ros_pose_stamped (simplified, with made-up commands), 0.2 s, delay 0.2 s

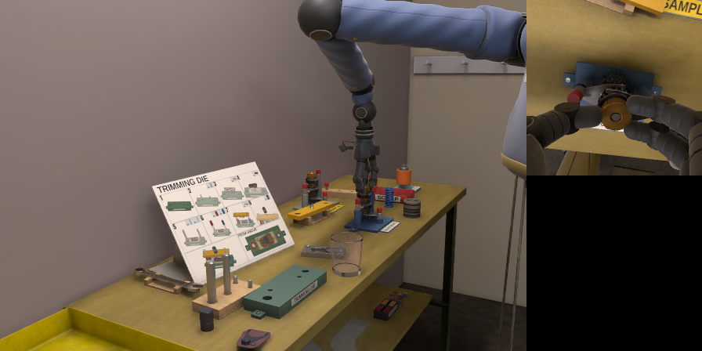R 450 -535 119, -2 -2 -100, -47 -88 3, 23, tips 0 -23 158, 15 22 160, -15 22 159. Base. Camera 791 1245 573, 0 -98 -22, -100 1 -3
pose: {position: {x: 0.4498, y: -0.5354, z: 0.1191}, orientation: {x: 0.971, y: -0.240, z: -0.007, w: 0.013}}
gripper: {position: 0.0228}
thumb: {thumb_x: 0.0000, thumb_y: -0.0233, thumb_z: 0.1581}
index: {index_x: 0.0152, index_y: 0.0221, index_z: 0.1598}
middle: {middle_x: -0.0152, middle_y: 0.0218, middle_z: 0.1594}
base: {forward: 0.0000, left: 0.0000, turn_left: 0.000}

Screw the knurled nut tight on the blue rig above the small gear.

pose: {position: {x: 0.4494, y: -0.5350, z: 0.1195}, orientation: {x: 0.929, y: -0.370, z: -0.006, w: 0.011}}
gripper: {position: 0.0078}
thumb: {thumb_x: 0.0000, thumb_y: -0.0061, thumb_z: 0.1482}
index: {index_x: 0.0152, index_y: 0.0069, index_z: 0.1518}
middle: {middle_x: -0.0152, middle_y: 0.0070, middle_z: 0.1524}
base: {forward: 0.0001, left: 0.0000, turn_left: 0.000}
